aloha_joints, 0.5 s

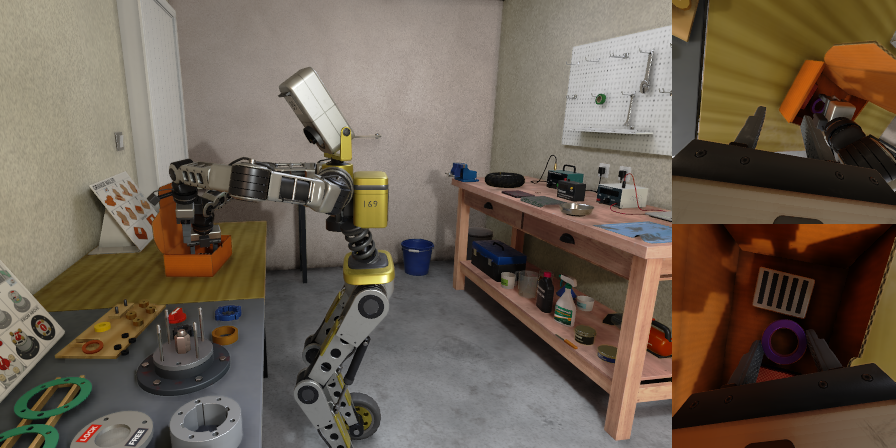R joints 92 -5 -108 63 -94 88 -47, 509 2 27, 14 -31 -94, -91 -42 0, 60. L joints 115 55 -109 100 -67 69 -121, 481 200 172, 16 -34 -92, 27 -89 38, 50. Torso joints 387. Base. Camera -21 1435 514, 5 -97 -24, -100 -4 -1
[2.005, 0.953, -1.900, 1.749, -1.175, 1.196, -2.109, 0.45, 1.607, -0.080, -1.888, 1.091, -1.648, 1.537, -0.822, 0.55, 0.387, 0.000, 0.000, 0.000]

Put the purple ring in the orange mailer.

[2.005, 0.953, -1.900, 1.748, -1.175, 1.196, -2.109, 0.46, 1.597, -0.083, -1.894, 1.086, -1.655, 1.527, -0.820, 0.64, 0.387, 0.000, 0.000, 0.000]
